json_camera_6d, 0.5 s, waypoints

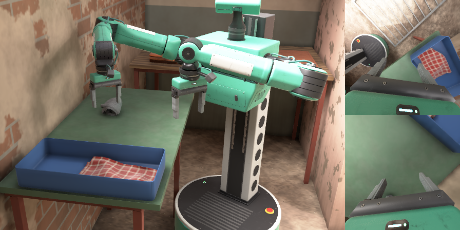R -264 -52 1513, -2 92 39, -84 19 -51, 93. L 54 -11 1270, -2 92 40, -85 20 -49, 90. Base. Camera 731, 2 -91 -41
{"right": {"position": [-0.264, -0.052, 1.513], "rotation": [0.546, 0.341, -0.766, -0.838, 0.195, -0.510], "gripper": 0.093}, "left": {"position": [0.054, -0.011, 1.270], "rotation": [0.528, 0.350, -0.774, -0.849, 0.200, -0.489], "gripper": 0.090}, "base": [0.000, 0.000, 0.000]}

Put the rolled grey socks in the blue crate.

{"right": {"position": [-0.260, -0.089, 1.642], "rotation": [0.203, 0.395, -0.896, -0.979, 0.064, -0.193], "gripper": 0.100}, "left": {"position": [0.077, -0.026, 1.269], "rotation": [0.435, 0.369, -0.821, -0.900, 0.171, -0.401], "gripper": 0.090}, "base": [0.000, 0.000, 0.000]}
